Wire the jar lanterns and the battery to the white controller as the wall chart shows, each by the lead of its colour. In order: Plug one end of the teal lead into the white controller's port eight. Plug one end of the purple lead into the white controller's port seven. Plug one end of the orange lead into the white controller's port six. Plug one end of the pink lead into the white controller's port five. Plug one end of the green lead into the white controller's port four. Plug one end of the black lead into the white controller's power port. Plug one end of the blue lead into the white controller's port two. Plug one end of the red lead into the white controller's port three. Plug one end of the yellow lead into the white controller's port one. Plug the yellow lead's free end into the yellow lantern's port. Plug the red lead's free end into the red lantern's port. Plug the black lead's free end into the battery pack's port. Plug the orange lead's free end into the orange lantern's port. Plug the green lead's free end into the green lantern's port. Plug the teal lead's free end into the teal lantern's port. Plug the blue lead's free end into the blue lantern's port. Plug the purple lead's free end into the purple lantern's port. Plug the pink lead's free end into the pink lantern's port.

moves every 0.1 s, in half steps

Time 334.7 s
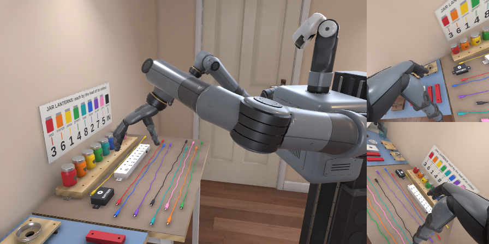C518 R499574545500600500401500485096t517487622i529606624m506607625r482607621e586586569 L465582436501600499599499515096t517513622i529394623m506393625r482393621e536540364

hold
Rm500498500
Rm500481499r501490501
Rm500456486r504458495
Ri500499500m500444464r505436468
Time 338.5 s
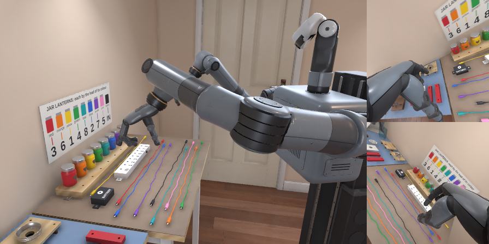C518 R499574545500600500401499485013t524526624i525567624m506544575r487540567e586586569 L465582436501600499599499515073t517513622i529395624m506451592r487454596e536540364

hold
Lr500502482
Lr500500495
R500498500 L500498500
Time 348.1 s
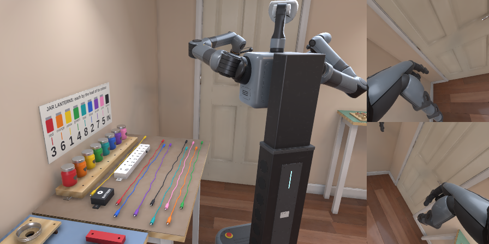C518 R689551677500600500472500596013t524526624i525567624m506544575r487540567e727563590 L578559696499600499528499404071t517513622i529395624m506456575r487460567e517517617

R498500500 L498498500 B506501572
L498500500 B506501575
B506501578
R498498498 B506501581
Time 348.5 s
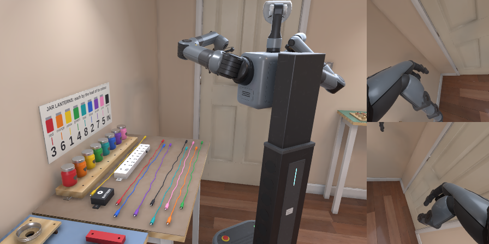C518 R657551694500600500451500587013t524526624i525567624m506544575r487540567e713563617 L544559687500600499549499413071t517513622i529395624m506456575r487460567e503517597

B507501583
B507501584
B507501585
B507501586
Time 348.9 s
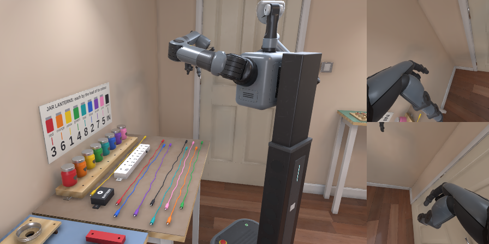C518 R617551704500600500431500572013t524526624i525567624m506544575r487540567e691563644 L509559669500600499570499428071t517513622i529395624m506456575r487460567e492518572

L500498498 B507501587
B506501586
B506501585
B507501584
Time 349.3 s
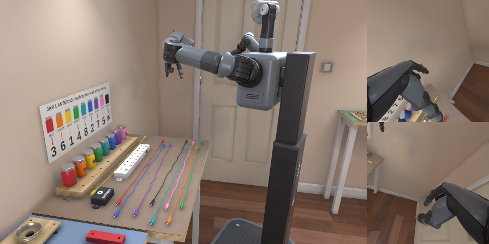C518 R575551703500600500414500552013t524526624i525567624m506544575r487540567e663563664 L480559641500600499586499448071t517513622i529395624m506456575r487460567e489517543

B507501583
B506501581
B506501579
B506501576
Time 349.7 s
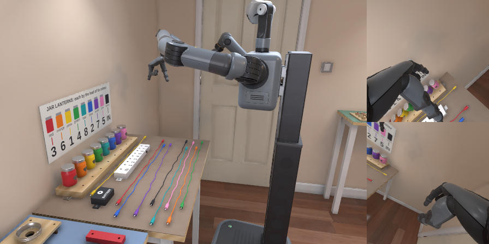C518 R537551693500600500404500529013t524526624i525567624m506544575r487540567e631563676 L460559610500600499596499471071t517513622i529395624m506456575r487460567e492517517

B506501573
B505501570
B505501566
B505501562
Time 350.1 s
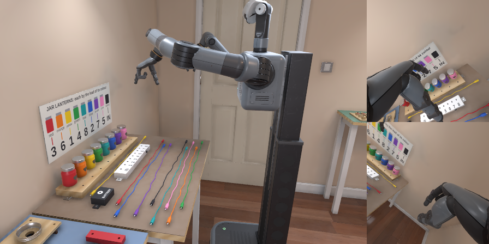C518 R511551679500600500401500511013t524526624i525567624m506544575r487540567e602563680 L450559583501600499599499489071t517513622i529395624m506456575r487460567e501517495

B505501558
B504501553
R502500502 L500500502 B503501548
L502500502 B503501544
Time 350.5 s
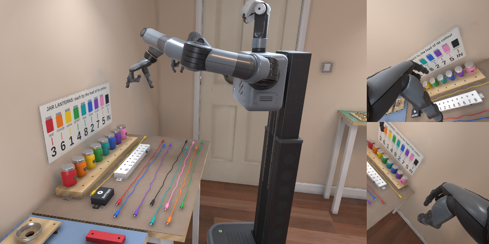C518 R488551662500600500400500493013t524526624i525567624m506544575r487540567e580563679 L446559557501600499600499507071t517513622i529395624m506456575r487460567e510518480

B503501539
B502501533
B502501526
B502501521
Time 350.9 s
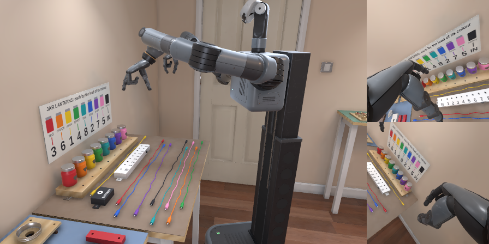C518 R478551651500600500401500484013t524526624i525567624m506544575r487540567e567563677 L445559542501600499599499516071t517513622i529395624m506456575r487460567e517518471

L502498502 B501501515
R504500503 L499500504 B500501509
hold
L502498502
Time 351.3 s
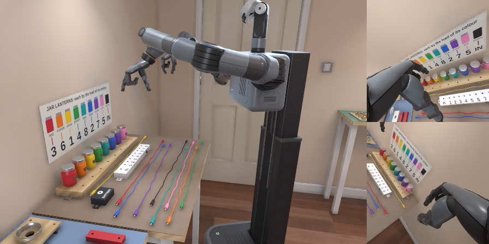C518 R476551648500600500402500482013t524526624i525567624m506544575r487540567e563563676 L445559539501600499598499518071t517513622i529395624m506456575r487460567e519518469

hold
hold
B500500500
L500500500
L503504507507498497500
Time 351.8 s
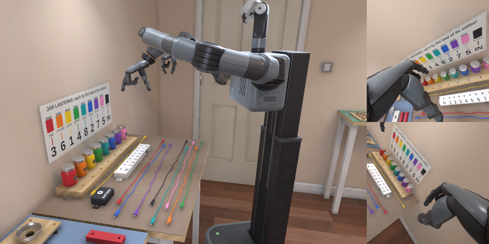C518 R476551648500600500402500482013t524526624i525567624m506544575r487540567e563563676 L445559539501600499598499518071t517513622i529395624m506456575r487460567e519517469

L508510517515498494500
L512516526525496491500
L517518535536492487500e502520488
L522518542545488482500e502522488
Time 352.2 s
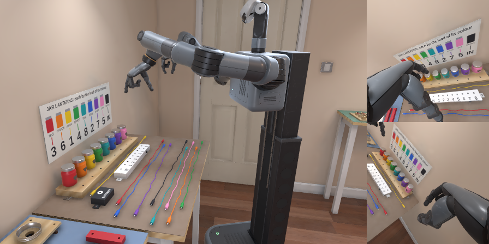C518 R476551649500600500402499482013t524526624i525567624m506544575r487540567e563563676 L448562546507598518597489521071t517513622i529395624m506456575r487460567e519521468

L525516550556484478500e502536484
L528506557565480471500e505546480
L526494556574474464500e507552479
L521482553581466457500e509554477
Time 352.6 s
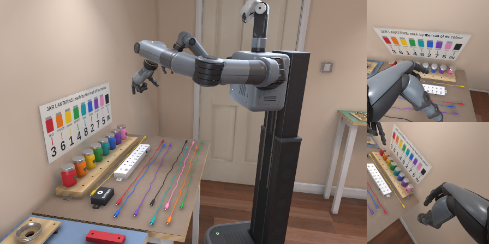C518 R476551649500600500402499482013t524526624i525567624m506544575r487540567e563563675 L454563559519577561588459524071t517513622i529395624m506456575r487460567e520530464

L512466546588460448500e513562478
L500452530593454441500e520566473
L483440508597448431500e524568473
L463436479600444421500e530572472
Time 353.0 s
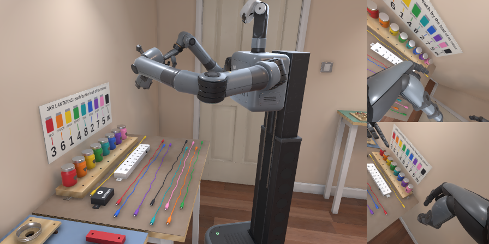C518 R476551649500600500402500482013t524526624i525567624m506544575r487540567e563563676 L454551568510513599554416506071t517513622i529395624m506456575r487460567e524543459

L443440447603442414500e536574473
L423454414606440406500e542578476
L408478380607438398500e548576476
L402514349610440392500e554574477
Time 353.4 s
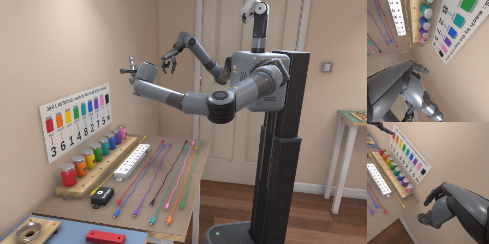C518 R476551649500600500402499482013t524526624i525567624m506544575r487540567e563563676 L437539550452454575501415448071t517513622i529395623m506456575r487460567e532558454

L406552323614440391500e560572478
L418594307614440391500
L441634302614440391500
L467668303616440391500
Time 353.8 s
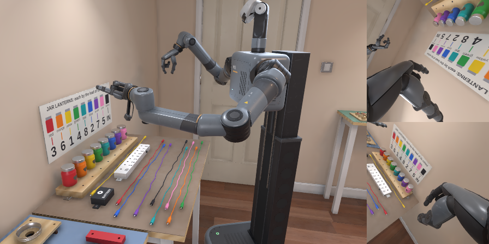C518 R476551648500600500402500482013t524526624i525567624m506544575r487540567e563563676 L418558508402483507495491401071t517513622i529395623m506456575r487460567e545572449

L500688312616438397500
L534694317612434405500
L563676323603428412500e583534482
L584638334584430423500e578518479
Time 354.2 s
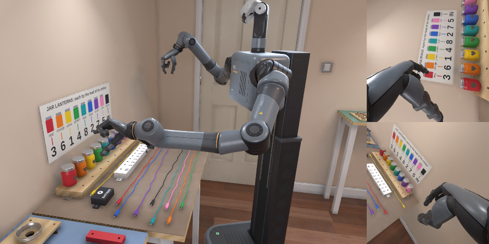C518 R476551648500600500402500482013t524526624i525567624m506544575r487540567e563563676 L424600468423560480556549433071t517513622i529395623m506456575r487460567e561580445

L595590360562438436500e570502476
L596550380546444448500e562492474
L593526402535452454500e554486473
L588516420526458459500e546482476
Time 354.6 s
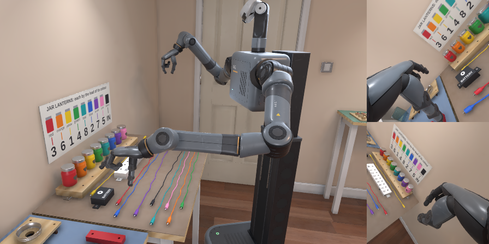C518 R476551648500600500402500482013t524526624i525567624m506544575r487540567e563563676 L446615442462591486592536482071t517513622i529395623m506456575r487460567e575579440

L582508437521464463500e539480479
L578502450519470468500e535480483
L570498463516476472500e531480484
L561496472514480476500e524480487
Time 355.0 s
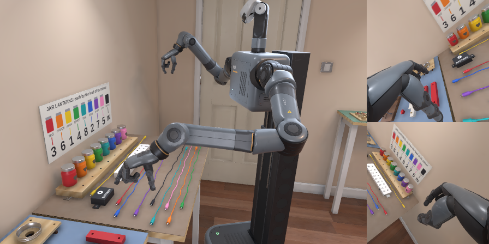C518 R476551648500600500402500482013t524526624i525567624m506544575r487540567e563563676 L463617431487599494599514508071t517513622i529395623m506456575r487460567e583575436

L549494481511484479500e518484490
L536494487506488485500
L525496491504492488500
L513496496503496492500
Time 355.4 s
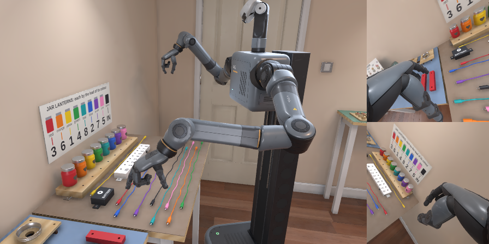C518 R476551648500600500402500482013t524526624i525567624m506544575r487540567e563563676 L472616428499600500598501518071t517513622i529395623m506456575r487460567e587572434

L504498499
hold
hold
R496508469496500499500 L500510500t500497501i499508502
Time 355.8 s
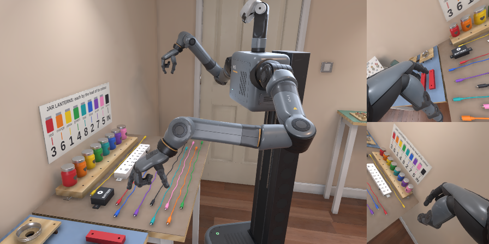C518 R476551648500600499402499482013t524526624i525567624m506544575r487540567e563563676 L473616428500600500598500519071t517513622i529395624m506456575r487460567e587572434

R491516438492502501500 L500520500t500492502i499514502
R483524419488504500500 L500528500t500488502i499516499
R476528410486502500500 L500530498t500490501i499512495
R473532407486502500500 L500532498t500490498i500510489
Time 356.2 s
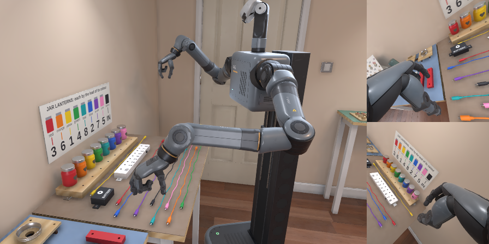C518 R472557630500600491401498484013t524526624i525567624m506544575r487540567e560563675 L473622428500600500598500519049t517501624i527414622m506456575r487460567e587574435

R471534407484504502500 L500534500t500490493i499511486
R469534407484504502500 L500534502498498502500t500489488i499510489
R469536409484502502500 L500534500t500488486i499510494
R469538409484502502500 L500534500500500500500t500490489i499510498
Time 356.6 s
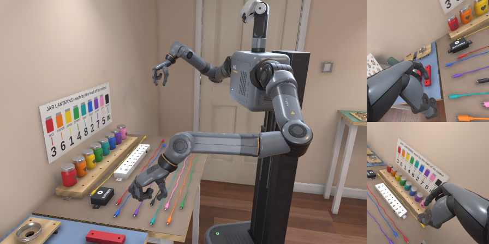C518 R465564609500598480401497486013t524526624i525567624m506544575r487540567e553560675 L473629428500600500598500520028t517487611i526427609m506456575r487460567e587577437

R471538407486504502500 L500530500t500490494i499512499
R471538407486504502500 L500526498t500490498i500505500
R473538407484502502500 L500526500t500488500i500505500
R475538408484502502500 L500524500t500491500i500503500
